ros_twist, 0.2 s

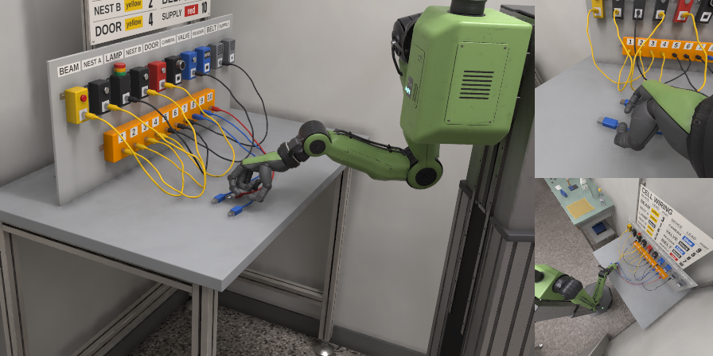R 435 -188 25, 37 36 -86, 79 -61 7, 11, tips 17 28 107, 17 66 108, 7 43 74, -10 40 66. Base. Camera 527 1171 676, -10 -91 -40, -99 8 6

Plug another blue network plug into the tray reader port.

twist: {linear: {x: 0.000, y: 0.006, z: -0.013}, angular: {x: 0.03, y: 0.02, z: -0.03}}
gripper: {position: 0.011}
thumb: {thumb_x: 0.000, thumb_y: 0.000, thumb_z: 0.000}
index: {index_x: 0.000, index_y: 0.000, index_z: 0.000}
middle: {middle_x: 0.000, middle_y: 0.000, middle_z: 0.000}
ring: {ring_x: 0.000, ring_y: 0.000, ring_z: 0.000}
cmd_vel: {linear: {x: 0.000, y: 0.000}, angular: {z: 0.00}}
